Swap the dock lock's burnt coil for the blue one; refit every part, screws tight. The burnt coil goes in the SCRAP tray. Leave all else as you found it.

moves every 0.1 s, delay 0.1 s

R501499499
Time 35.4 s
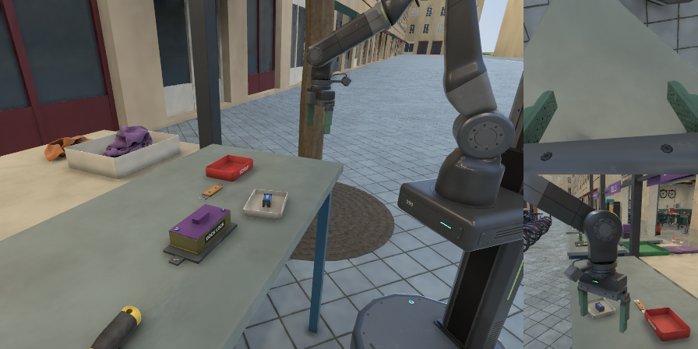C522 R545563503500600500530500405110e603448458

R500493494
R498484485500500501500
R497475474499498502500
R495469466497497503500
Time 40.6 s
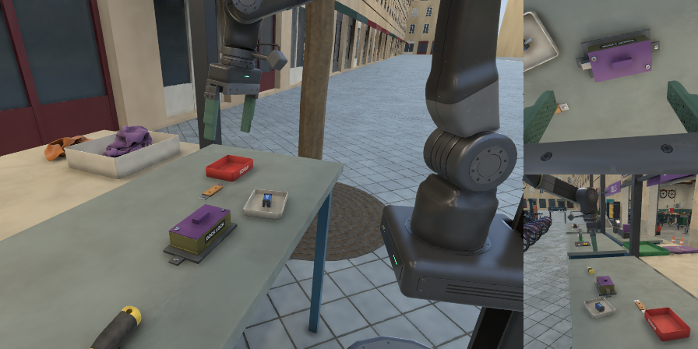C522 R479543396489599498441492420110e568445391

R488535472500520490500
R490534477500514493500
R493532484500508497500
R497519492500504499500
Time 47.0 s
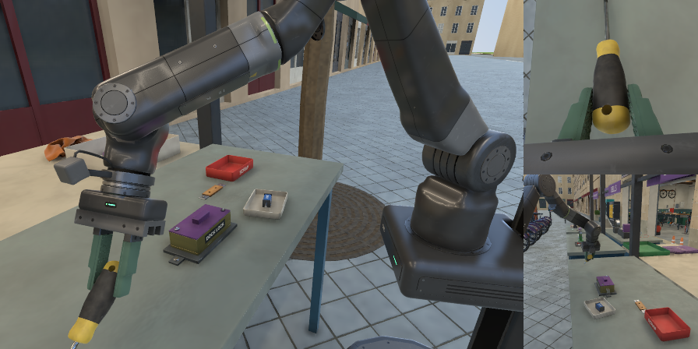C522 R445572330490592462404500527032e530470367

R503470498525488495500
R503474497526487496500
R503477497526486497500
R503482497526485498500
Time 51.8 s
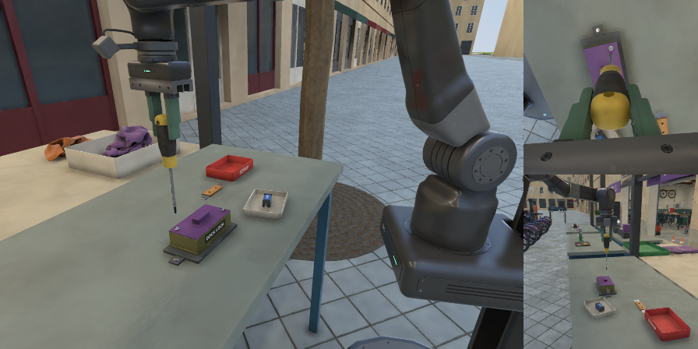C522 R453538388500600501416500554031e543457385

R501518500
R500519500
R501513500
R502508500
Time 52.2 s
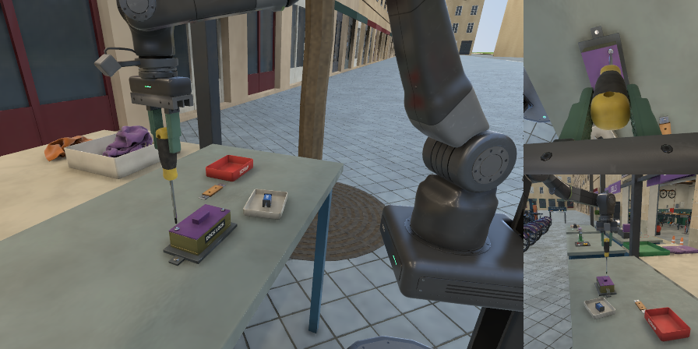C522 R453545388500600501417500555031e541458385

R501505500
R501504501500499500500
R501503501500495500500
R501502501500486500500
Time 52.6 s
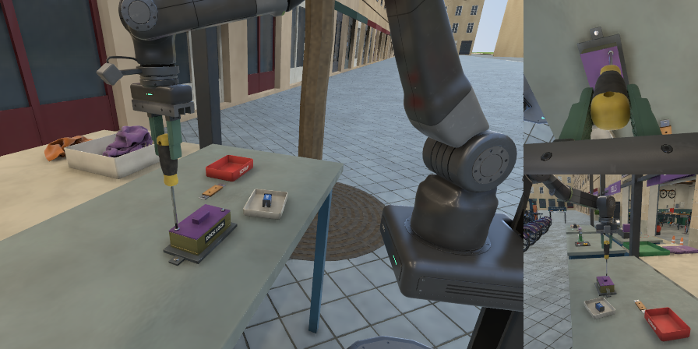C522 R453547388500600500415500552031e540458385

R501502500500479500500
R501501500500485500500
R501501500500494500500
hold
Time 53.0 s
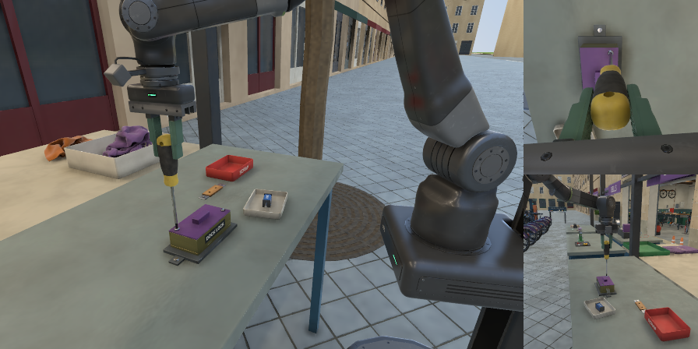C522 R453547388500600501406500535031e540458385

hold
R501501501500476500500
R501501501500453500500
R501501501500446500500
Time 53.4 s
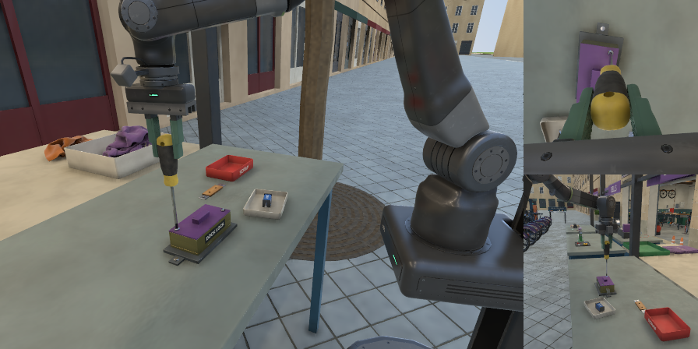C522 R453547388500600501401500510031e540459385

R501501500500445500500
R501501500500444500500
R501501500500444500500
R501501500500444500500
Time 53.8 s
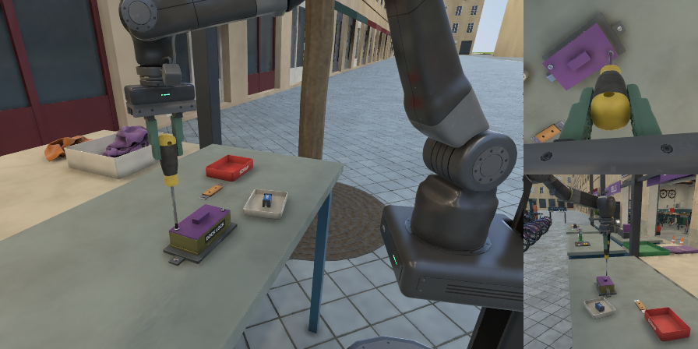C522 R452547388500600500432500426031e540459385

R501501500500444500500
R501501500500444500500
R501501500500444500500
R501501499500445500500
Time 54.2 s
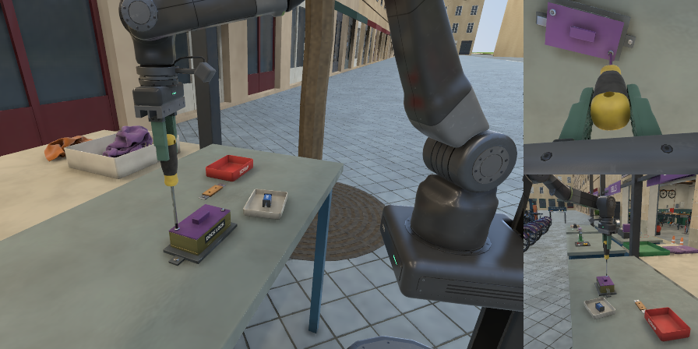C522 R452547388499600500510500400031e540459385

R501501499500445500500
R501501499500444500500
R501501500500444500500
R502501500500444500500
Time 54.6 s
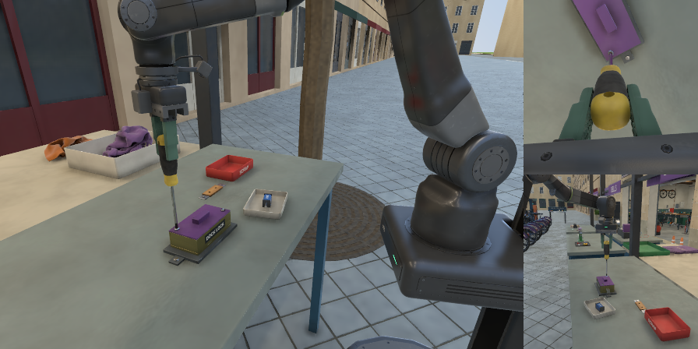C522 R452547388500600500580500440031e540459385

R502501500500444500500
R502501500500444500500
R502501500500444500500
R502501500500444500500
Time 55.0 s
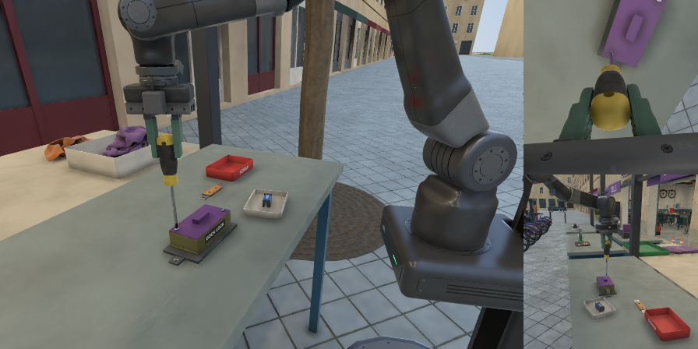C522 R452547387500600500600500509031e540459385

R502501500500444500500
R502501500500445500500
R502501500500445500500
R502501501500444500500
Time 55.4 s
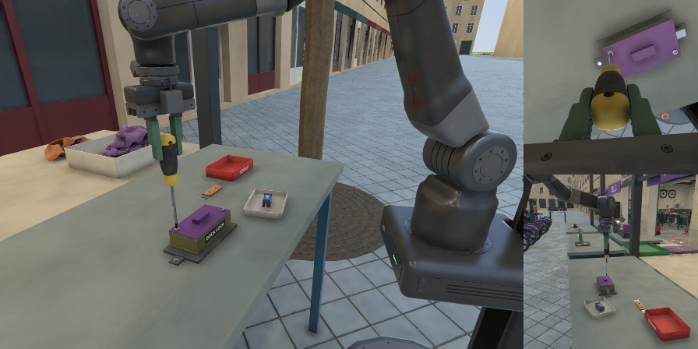C522 R453547387500600500552500586031e540459385

R502501501500448500500
R501501501500467500500
hold
hold
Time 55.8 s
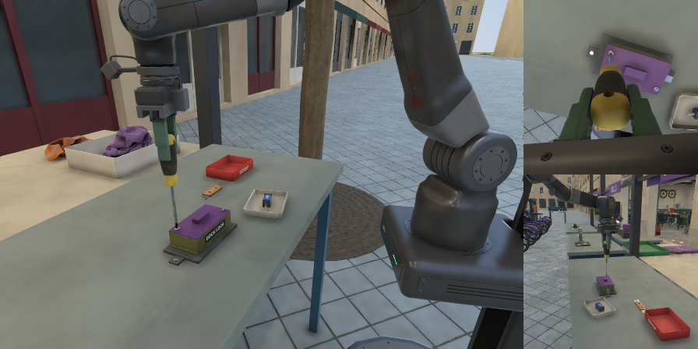C522 R453547388500600500504500600031e540459385

R502501500500499500500
hold
hold
R501497500500507500500
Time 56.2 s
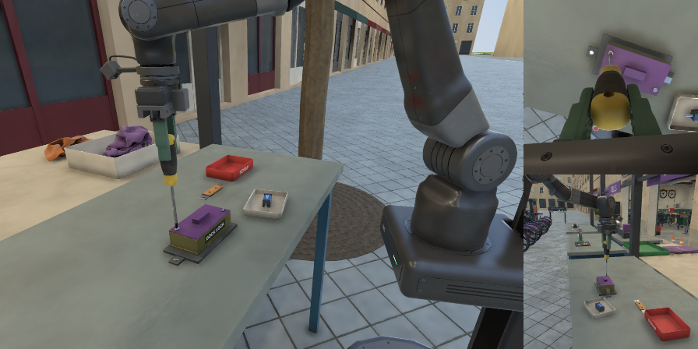C522 R453547388500600500504500600031e540458385

R501494500500517500500
R501494500500533500500
R501497500500548500500
R501499500500555500500
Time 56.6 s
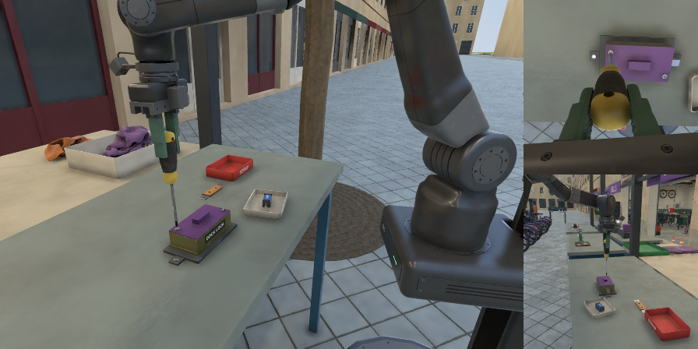C522 R453546387501600500549500587031e541458385

R501499500500556500500
R501499500500556501500
R500499500500556501500
R500499501500557500500
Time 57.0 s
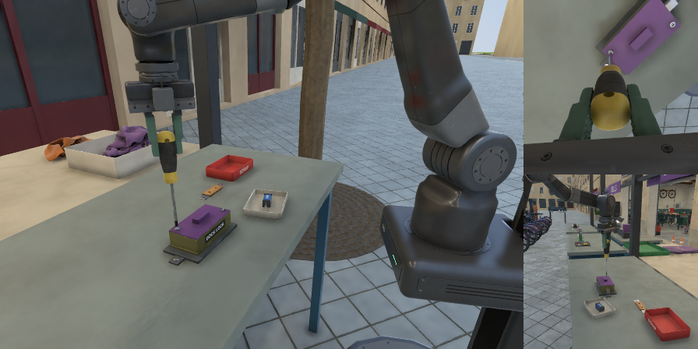C522 R453546387500600500598500520031e541458385

R500499501500557500500
R501499501500556500500
R501499500500556500500
R501499501500557500500
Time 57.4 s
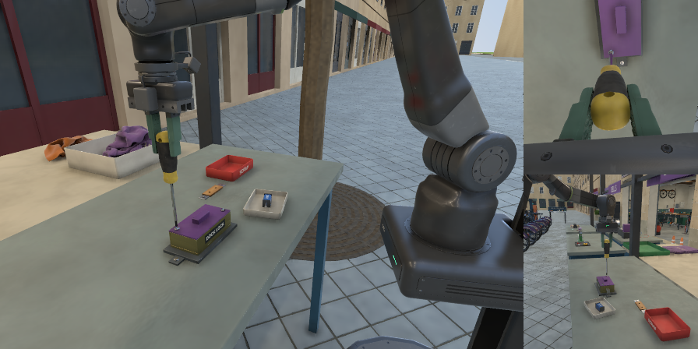C522 R452546387500600500585500448031e541458385

R501499501500557500500
R501499501500557501500
R501499501500556501500
R502499501500556500500
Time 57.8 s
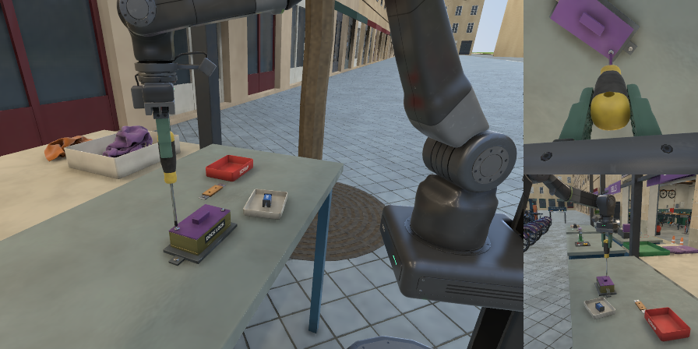C522 R452546388499600500505501400031e541458385

R502499501500557500500
R501499501500557500500
R501499501500556501500
R502499501500556501500
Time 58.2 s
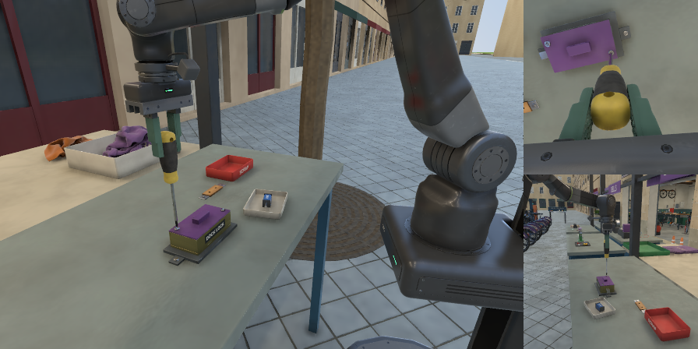C522 R452546388500600501435501424031e541458385

R502499501500557501500
R502499500499557500500
R502501500499552500500
R501503501500531500500
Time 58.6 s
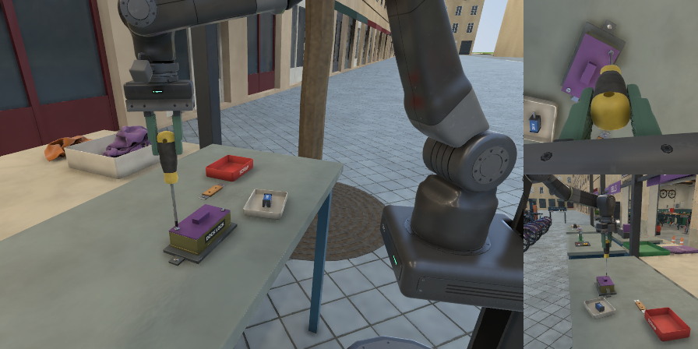C522 R453546388500600500400500507031e541458385

R501504501500506500500
R501503500500488500500
R501501500500475500500
R501501500500461500500
